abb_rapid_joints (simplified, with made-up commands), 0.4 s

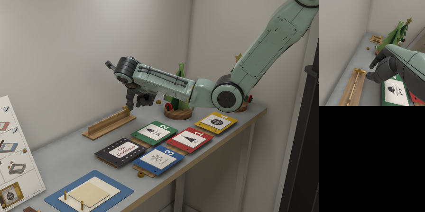R joints 39 22 79 -43 -102 119, 403 -470 74, 10 -33 -94, -94 -34 2, 6, tips 19 38 149, 21 74 150, 8 52 89, -13 48 80. Torso joints 725. Camera 979 1017 862, -37 -82 -44, -92 39 5
MoveAbsJ [39.2,21.8,78.7,-43.3,-102.2,118.9], v10, fine, tool0;
g_MoveTo 5.5;
Set_thumb [19.4,38.4,148.8];
Set_index [20.9,74.1,150.0];
Set_middle [7.8,51.9,89.3];
Set_ring [-13.2,48.5,79.8];
Set_torso [724.9];

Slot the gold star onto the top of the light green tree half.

MoveAbsJ [39.4,22.3,76.4,-42.6,-101.4,120.3], v30, fine, tool0;
g_MoveTo 5.6;
Set_thumb [19.5,37.6,148.7];
Set_index [20.7,74.4,150.5];
Set_middle [7.7,52.0,88.7];
Set_ring [-13.2,48.5,79.9];
